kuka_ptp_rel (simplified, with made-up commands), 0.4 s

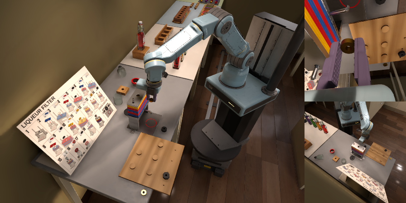R joints -9 42 -8 74 -16 76 -61, 668 42 1046, 0 -1 -100, -64 77 -1, 20. Torso joints 559. Base. Camera 1024 636 1689, -37 -62 -69, -87 50 1

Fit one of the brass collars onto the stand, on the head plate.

PTP_REL {A1 6.71, A2 -1.71, A3 -0.22, A4 -4.35, A5 -3.03, A6 7.51, A7 -9.14}
GRIP(15.9)
